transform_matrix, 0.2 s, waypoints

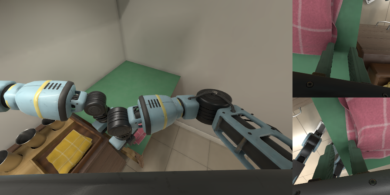R 335 83 25, -1 0 -100, 79 -61 0, 25. L 395 160 25, -8 -10 -99, -79 61 1, 25. Base. Camera 188 -2 518, 66 -1 -75, -2 -100 0
right matrix: 0.609 0.793 -0.008 0.335 0.793 -0.609 -0.002 0.083 -0.006 -0.005 -1.000 0.025; gripper: 0.025
left matrix: -0.608 -0.789 -0.082 0.395 -0.783 0.614 -0.097 0.160 0.127 0.005 -0.992 0.025; gripper: 0.025
base: 0.000 0.000 0.000

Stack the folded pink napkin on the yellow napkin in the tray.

right matrix: 0.608 0.794 -0.005 0.335 0.794 -0.608 -0.003 0.083 -0.006 -0.002 -1.000 0.025
left matrix: -0.609 -0.789 -0.082 0.395 -0.783 0.614 -0.098 0.160 0.128 0.005 -0.992 0.025
